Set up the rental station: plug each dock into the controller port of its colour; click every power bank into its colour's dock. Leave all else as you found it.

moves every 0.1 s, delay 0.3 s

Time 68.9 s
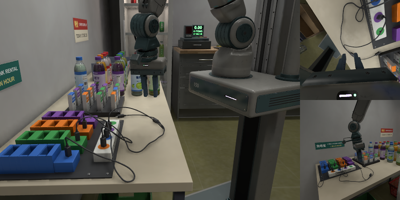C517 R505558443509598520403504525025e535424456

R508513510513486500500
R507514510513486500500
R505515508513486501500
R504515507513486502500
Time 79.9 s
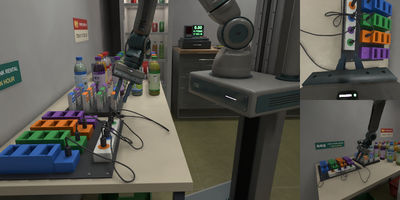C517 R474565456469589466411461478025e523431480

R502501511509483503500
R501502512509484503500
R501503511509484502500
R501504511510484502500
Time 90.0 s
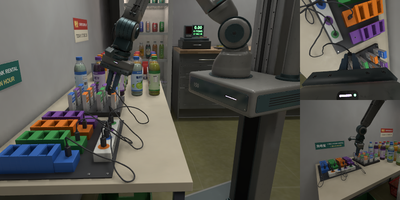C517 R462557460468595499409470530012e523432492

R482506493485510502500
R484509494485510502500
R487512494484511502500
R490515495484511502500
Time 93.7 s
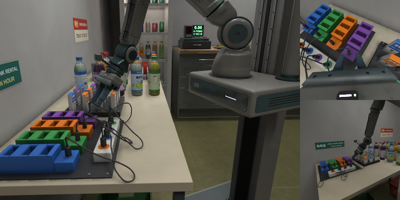C517 R450565457447579468442495581046e517435479

R505462517507517493505
R509478528505517492500
R512498538502516491500
R515516543500514491500
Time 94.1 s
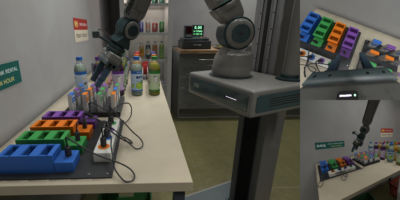C517 R452545461448585492462486591064e535422471

R515530542497513492500
R514539536493513493500
R511540526492511495500
R506534516493508497500
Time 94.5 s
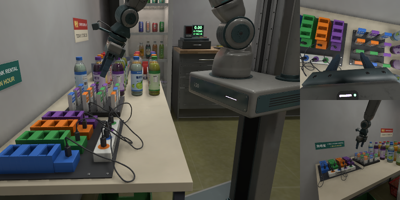C517 R458546478459591504482487598064e534423477

R503523507495505498500
hold
R500501500
hold
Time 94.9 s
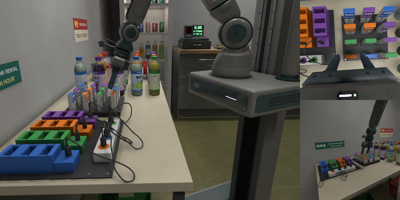C517 R462562487466594500497499600064e525430488

hold
R501512500
R501523500
R501526500
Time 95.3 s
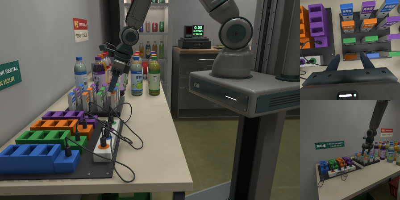C517 R462563487466594499498500600064e524430488

R500522501
R501513501
R500505500
hold
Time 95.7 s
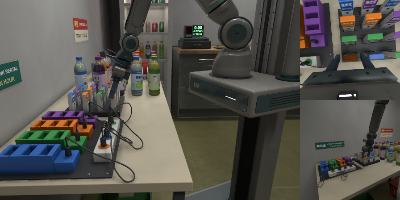C517 R462572488466594499498500600064e517437486

R500499500500500500460
R500499500500500500460
R500500500500500500460
R500500500500500500490
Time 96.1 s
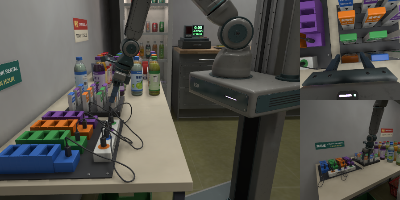C517 R462574488466594499498500600064e516437486

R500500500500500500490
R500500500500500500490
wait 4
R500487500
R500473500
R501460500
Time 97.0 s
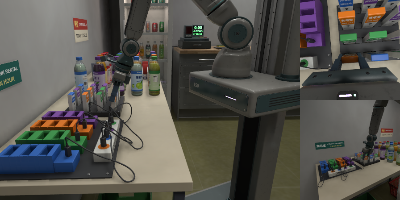C517 R462574488466594499498500600045e516437486

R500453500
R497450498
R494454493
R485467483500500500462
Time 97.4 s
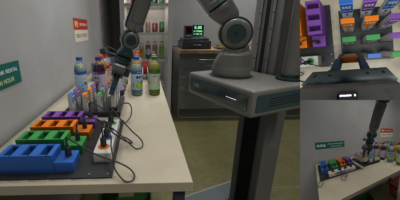C517 R462561488466594499498500600046e528428489

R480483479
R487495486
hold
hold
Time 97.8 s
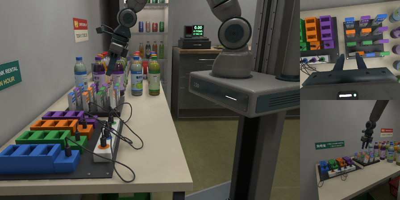C517 R458544483466594499497500600012e535423488

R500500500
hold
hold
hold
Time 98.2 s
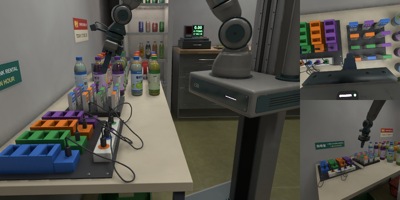C517 R456543481466594499498500600000e535423487

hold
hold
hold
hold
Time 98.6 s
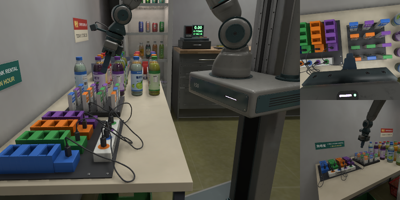C517 R456544481466594499498500600000e535423487

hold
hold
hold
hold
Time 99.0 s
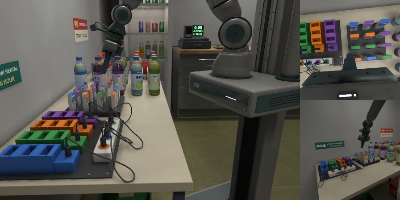C517 R456544481466594499498500600000e535423487

R504510504500500500518
R508522509500500500540
R511533513500500500540
R513537514500500500527
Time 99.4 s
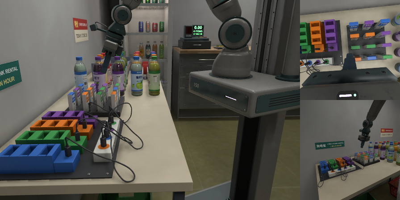C517 R457545481466594499497500600006e534424487

R512533513
R509524510
R505513505
hold
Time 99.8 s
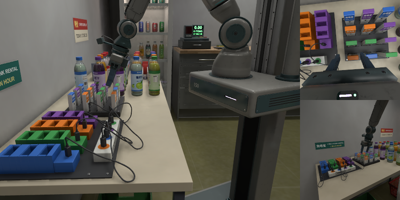C517 R461560487466594499498500600064e527429489

hold
hold
R500511501
R500522501
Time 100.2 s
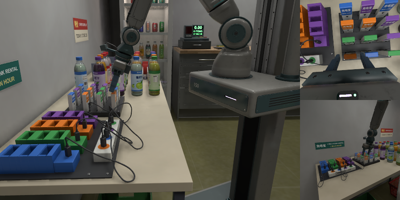C517 R463563488466594499498500600064e525430489

R500526499
R500523500
R500514500
hold
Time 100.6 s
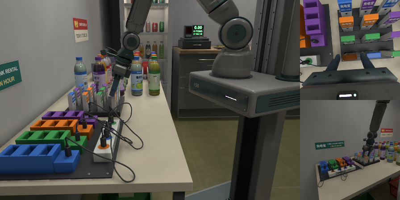C517 R463570488466594499498500600064e519435487

hold
R501499500500500500460
R501500500500500500460
R500500500500500500460
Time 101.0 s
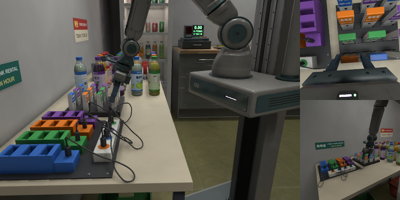C517 R463574488466594499498500600064e516437486

R500500501500500500490
R500500501500500500490
R500500500500500500490
hold
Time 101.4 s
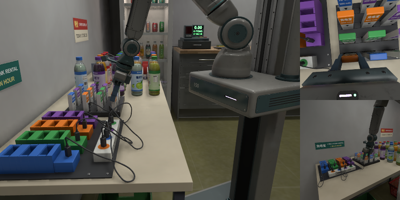C517 R463574488466594499498500600045e516437486

hold
hold
hold
R500487500
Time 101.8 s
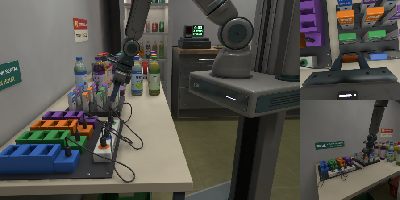C517 R463574488466594499498500600045e516437486

R500473500
R501460500
R500452500
R497449498
R493453493
